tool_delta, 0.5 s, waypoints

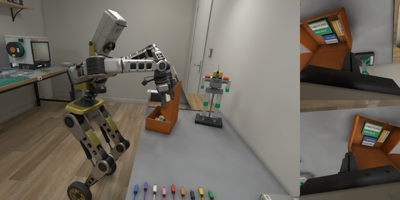R 94 312 841, 21 98 2, -10 0 100, 2. L 171 340 1079, 30 90 -31, 72 0 70, 2. Base. Camera 488, 2 33 95, 100 -6 0

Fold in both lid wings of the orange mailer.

R500527503514493560498 L498469505473494444498 B500500500
